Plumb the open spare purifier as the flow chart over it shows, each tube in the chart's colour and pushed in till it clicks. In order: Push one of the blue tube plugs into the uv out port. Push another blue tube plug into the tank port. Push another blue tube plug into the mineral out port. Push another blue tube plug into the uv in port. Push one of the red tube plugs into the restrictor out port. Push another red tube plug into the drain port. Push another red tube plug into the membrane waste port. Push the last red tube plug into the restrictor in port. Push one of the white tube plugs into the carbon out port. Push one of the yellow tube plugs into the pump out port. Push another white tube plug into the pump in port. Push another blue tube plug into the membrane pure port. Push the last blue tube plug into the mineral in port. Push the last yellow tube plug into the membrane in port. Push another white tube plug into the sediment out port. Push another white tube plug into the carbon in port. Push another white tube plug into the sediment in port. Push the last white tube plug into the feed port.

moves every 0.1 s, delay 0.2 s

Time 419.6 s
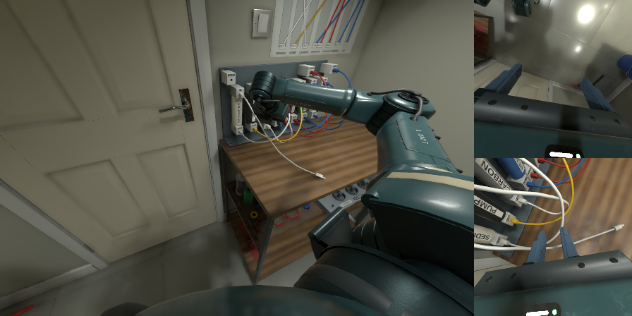C538 R538571389541574553578501438027e585536331 L383565231501600500417501444110e382539162 E466538

R519517486498519501500e502502499
R519517485498518501500e503501498
R519517486499518502500
R519517486499519502500
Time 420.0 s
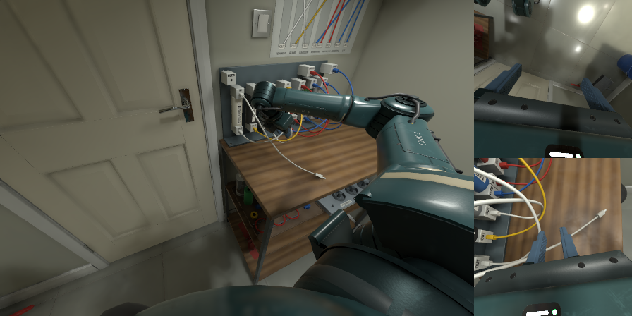C538 R546578384552576540561500421027e585538331 L383566231501600500417501444110e382539161 E466538

R518517486499519502500
R518518486499519501500
R519518486499519501500
R518517486499518502500
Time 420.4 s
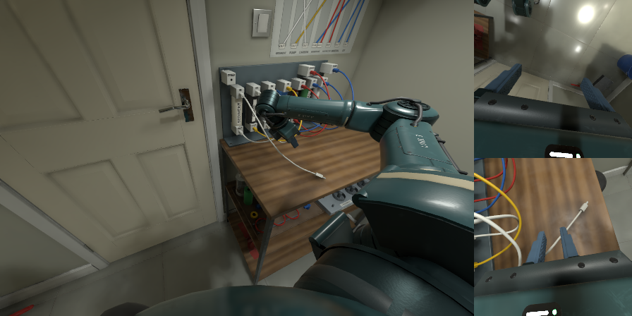C538 R554585378558578523536501407027e587539329 L383565231501600500417501444110e382539162 E466538

R519518486499519502500
R519518487500519502500
R518518488500518502500
R516517489500516502500
